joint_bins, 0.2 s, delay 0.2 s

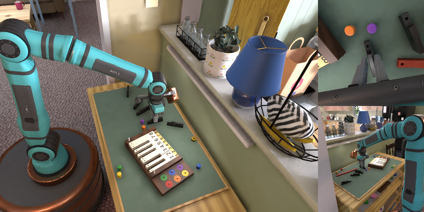R joints -25 2 115 0 63 -13, 584 247 41, 0 0 -100, -62 78 0, 16. Camera 805 -502 863, -19 70 -68, 95 31 5

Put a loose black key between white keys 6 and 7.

128 128 128 128 128 128 15
